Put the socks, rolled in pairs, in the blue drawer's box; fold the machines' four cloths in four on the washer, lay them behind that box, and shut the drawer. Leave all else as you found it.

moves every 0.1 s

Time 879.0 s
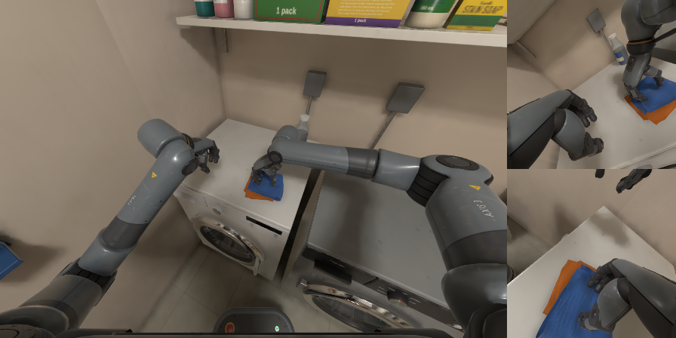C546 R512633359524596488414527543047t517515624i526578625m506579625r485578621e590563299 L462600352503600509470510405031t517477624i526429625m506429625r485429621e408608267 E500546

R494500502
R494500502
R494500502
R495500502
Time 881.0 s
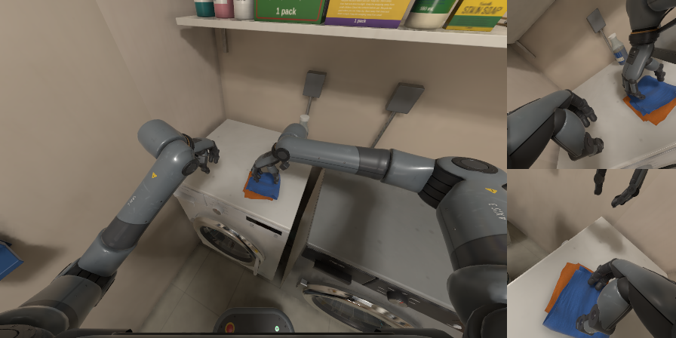C546 R514630358517598493410518539059t517509624i527585625m506585625r484585621e595562296 L462601352503600509470510405031t517477624i526429625m506429625r485429621e408608267 E500546

R516500494501496504500
R516501494501496504500
R516502494501496503500
R510504496
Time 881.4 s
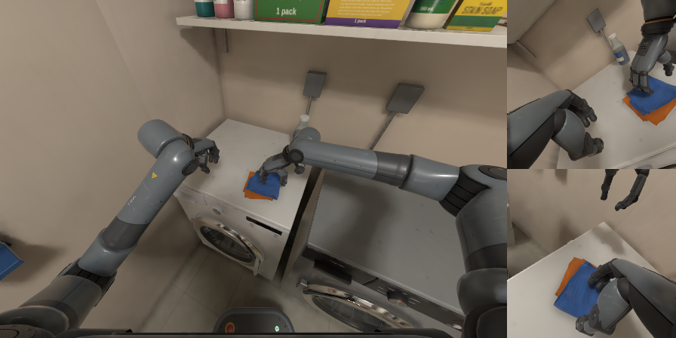C546 R521630356512599496406512533060t517508624i527585625m506585625r484585621e602562291 L462601352503600509470510405031t517477624i526429625m506429625r485429621e408608267 E500546

R504508498
R501509500499500499500
R500509500
R501508500500500499500
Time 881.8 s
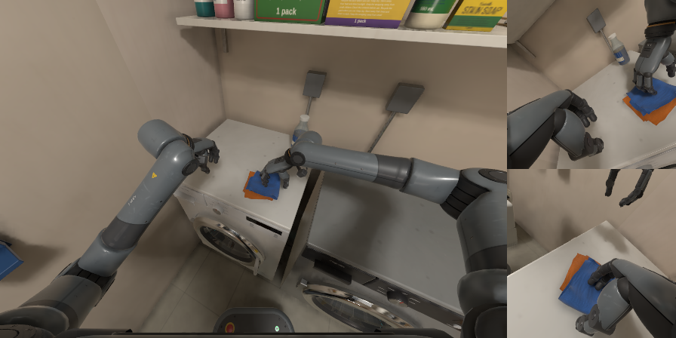C546 R522633355512599496406513533060t517508624i527585625m506585625r484585621e602563290 L462601352503600509470510405031t517477624i526429625m506429625r485429621e408608267 E500546

R502508499500500498500
R505505497500501499500
R508502495
R510500494500502500500
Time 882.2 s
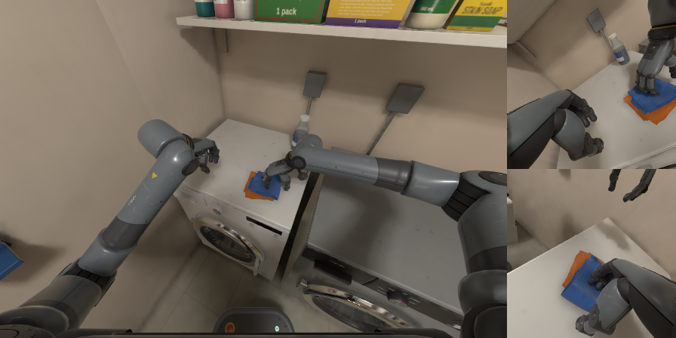C546 R524636354513599496407514533060t517508624i527585625m506585625r484585621e603564289 L462601352503600509470510405031t517477624i526429625m506429625r485429621e408608267 E500546

R512500495
R511500495500502500500
R511501495500502500500
R511501494499502500500e507494494
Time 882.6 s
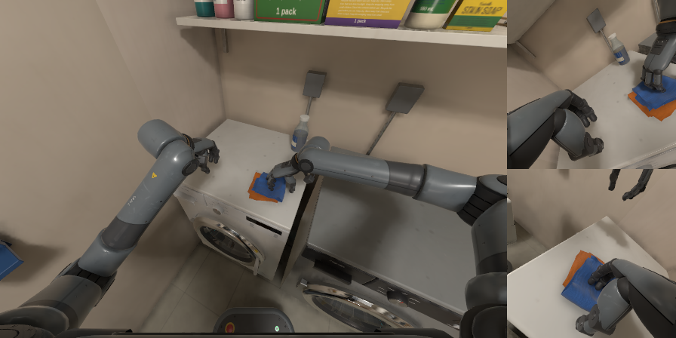C546 R529636352513599495408514536060t517508624i527585625m506585625r484585621e607563286 L462601352503600509470510405031t517477624i526429625m506429625r485429621e408608267 E500546

R510500495499502500500
R506500497
hold
R501500500500500499500
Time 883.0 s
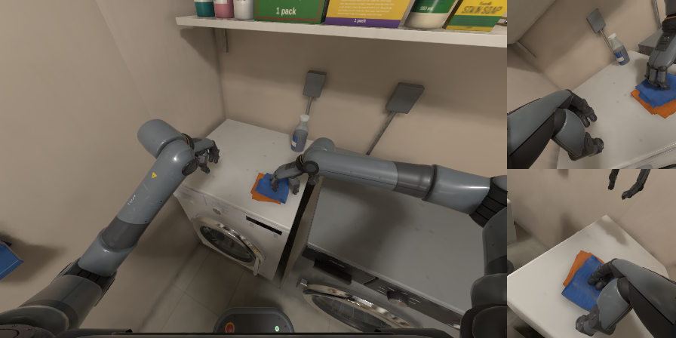C546 R532635350513599495408514538060t517508624i527585625m506585625r484585621e608561284 L462600352503600509470510405031t517477624i526429625m506429625r485429621e408608267 E500546

hold
hold
R504501497501501502500t500501500i500499500r500498500
R509502495501502503500t501500500r500499500
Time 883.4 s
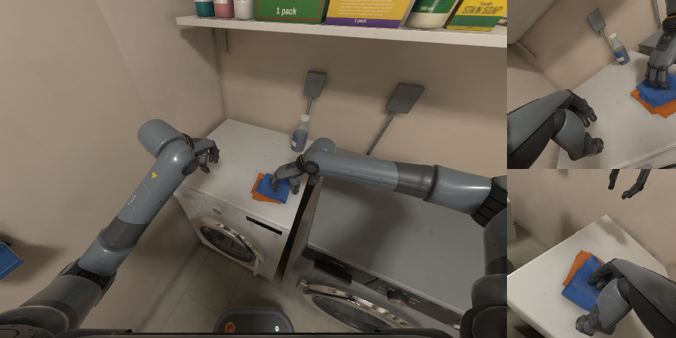C546 R533636350512599495409513538060t517509624i527585625m506585625r484585621e610561283 L462601352503600509470510405031t517477624i526429625m506429625r485429621e408608267 E500546

R511502494501502503500t501500500
R510502494502502503500t500500499m500499500r500501500
R510502495502503504500t499500500
R510502495501503504500
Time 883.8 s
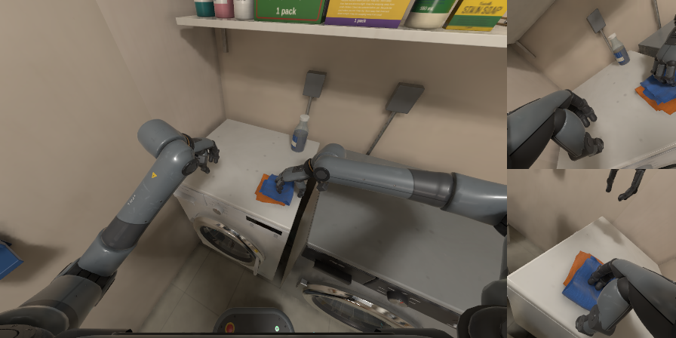C546 R537636348507600498410507542060t517509623i527585625m506585625r484585621e614560278 L462601352503600509470510405031t517477624i526429625m506429625r485429621e408608267 E500546

R510502495501502503500
R510503494502502504500
R509504496503501507500
R507505497504500510500
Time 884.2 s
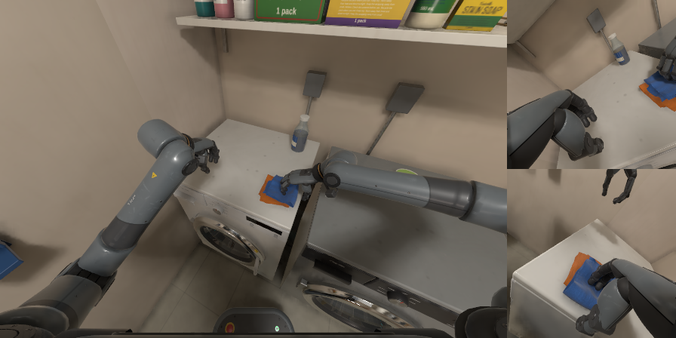C546 R541637346499600501410499545060t516509624i527585625m506585625r484585621e617559272 L462601352503600509470510405031t517477624i526429625m506429625r485429621e408608267 E500546

R506505497505500511500
R506505498506500512500
R505505498506500512500
R504506499506500512500i500499500
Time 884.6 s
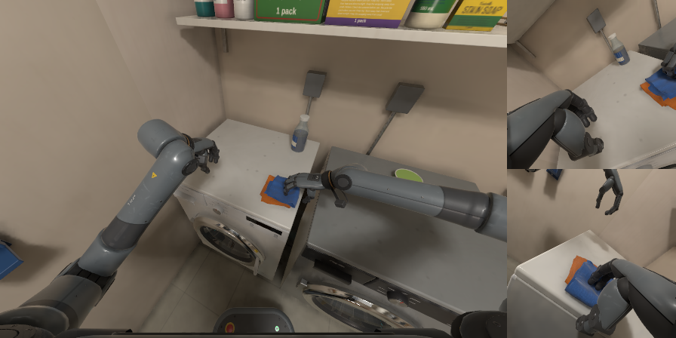C546 R542639345481598509412479543060t516509624i527585625m506585625r484585621e620560266 L462601352503600509470510405031t517477624i526429625m506429625r485429621e408608267 E500546

R503506499506500513500
R503505499506500513500t500502500i500497500m500497500r500497500
R505504499505501510500i500498500m500499500r501494500
R505502498504500507500t501508500i500496500m500498500
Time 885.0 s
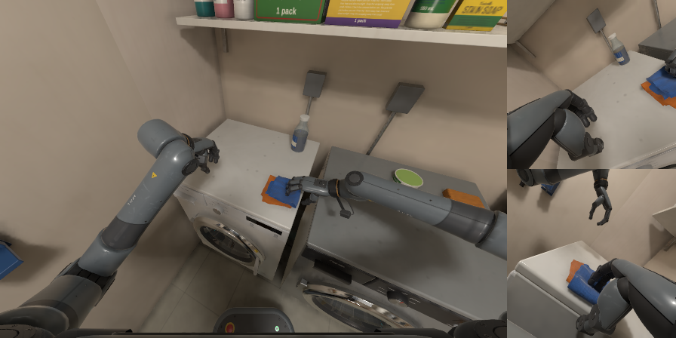C546 R543641344464592518418460541057t516510624i527583625m506584625r484583621e621569259 L462601352503600509470510405031t517477624i526429625m506429625r485429621e408608267 E500546

R504501498503500506500t500504500i500496500m500495500
R504501499503500506500t500504500i500495500r500495500e500510492
R504500499502500505500t500503500i500495500m500495500e500508493
R504500498502500504500t500504500i500495500m500495500r500495500
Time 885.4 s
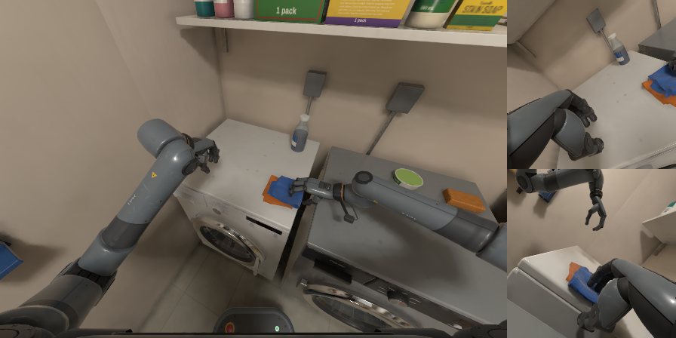C546 R545641344456587522422451539048t517515624i526579625m506579625r485577621e621574255 L462600352503600509470510405031t517477624i526429625m506429625r485429621e408608267 E500546

R504500498502500504500i500495500m500495500r500496500
R504500499502500503500t500504500i500495500m500495500r500495500
R503499499501500503500t500504500i500495500m500495500
R502499499501500503500t500504500m500496500
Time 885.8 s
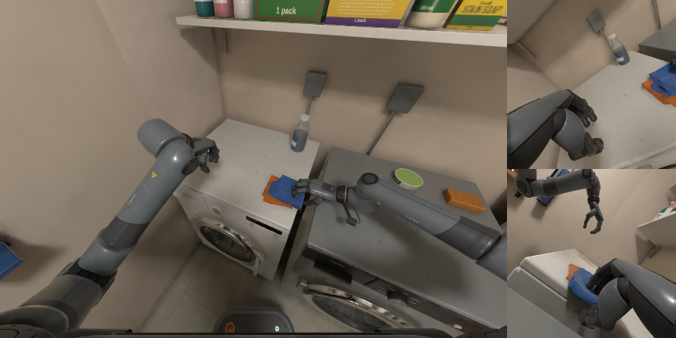C546 R546641343452584524425446538037t517519624i526573625m506574625r485572621e621577251 L462600352503600509470510405031t517477624i526429625m506429625r485429621e408608267 E500546

Rm500499500r500496500
R501500500t501509498i500495499m500497499r501494500
Rt500502500i500499500m500499500r500498500
Rr500502500
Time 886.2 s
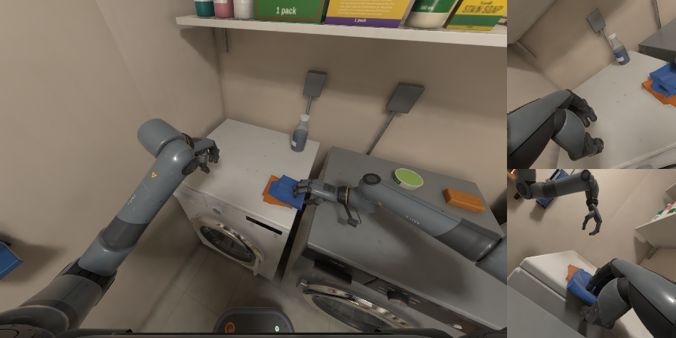C546 R547641343451583525425445537027t517526623i525568624m506571624r486567621e621578251 L462600352503600509470510405031t517477624i526429625m506429625r485429621e408608267 E500546

Ri500502500
hold
Ri500501500
Rt500498500i500502500m500501500r500502500
R498500500499500498500t500497500i500503501m500503500r500503500
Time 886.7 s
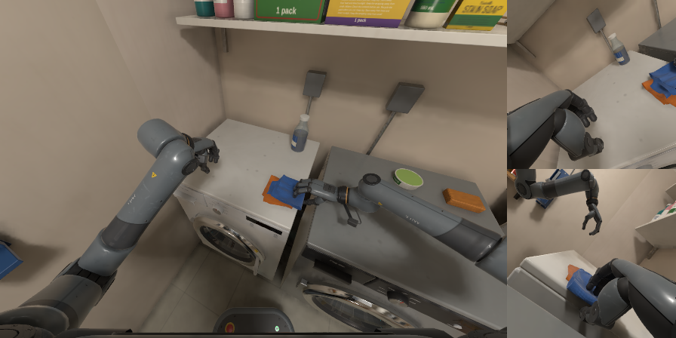C546 R547641343451583525425445537031t517523624i526571624m506571625r485571621e621578251 L462600352503600509470510405031t517477624i526429625m506429625r485429621e408608267 E500546

R497499500498500496500t500498500i500502500m500501500r500502500
R497499501498500495500t500495500i500505500m500505500r500505500
R496500502498500496500t500498500i500501500m500501500r500501500
R496500502498500496500t500493500i501506500m500506500r499506500
